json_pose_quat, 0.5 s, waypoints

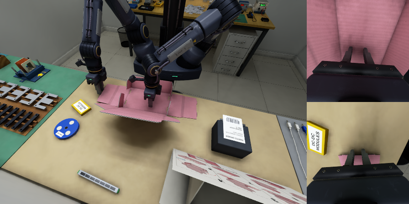R 418 -346 15, 14 -2 -99, -99 7 -14, 22. L 455 -57 15, 0 0 -100, -100 7 0, 34. Base. Camera 906 7 554, -64 -8 -76, -14 99 2
{"right": {"position": [0.418, -0.346, 0.015], "rotation": [0.044, -0.681, 0.729, -0.056], "gripper": 0.022}, "left": {"position": [0.455, -0.057, 0.015], "rotation": [0.000, -0.683, 0.731, 0.000], "gripper": 0.034}, "base": [0.000, 0.000, 0.000]}

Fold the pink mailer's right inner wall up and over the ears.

{"right": {"position": [0.417, -0.342, 0.015], "rotation": [0.134, -0.640, 0.756, 0.025]}, "left": {"position": [0.453, -0.057, 0.000], "rotation": [-0.003, -0.682, 0.731, 0.002], "gripper": 0.035}}
